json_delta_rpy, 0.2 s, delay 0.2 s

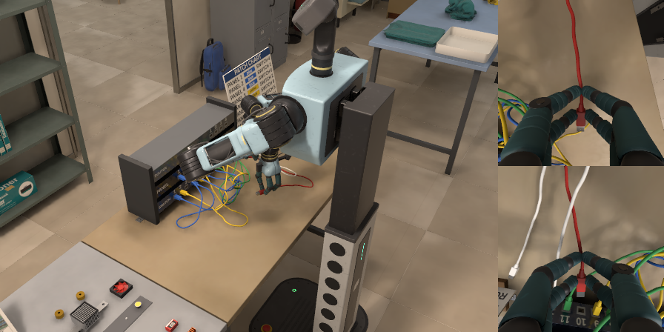R 372 -129 97, 0 0 -100, -24 97 0, 0, tips 18 -6 132, 19 8 132, -19 12 131, -19 -11 130. L 204 25 107, 0 -1 -100, -89 46 0, 0, tips 18 8 132, 19 -7 132, -19 -11 130, -19 12 131. Base. Camera -485 1237 1219, 43 -68 -59, -84 -54 0

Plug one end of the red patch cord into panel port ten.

{"right": {"position": {"x": 22.5, "y": -2.0, "z": 5.4}, "rotation": {"roll": 0.2, "pitch": 0.1, "yaw": -0.8}}, "left": {"position": {"x": 30.4, "y": 10.1, "z": 27.4}, "rotation": {"roll": -0.6, "pitch": 0.2, "yaw": -13.2}}}
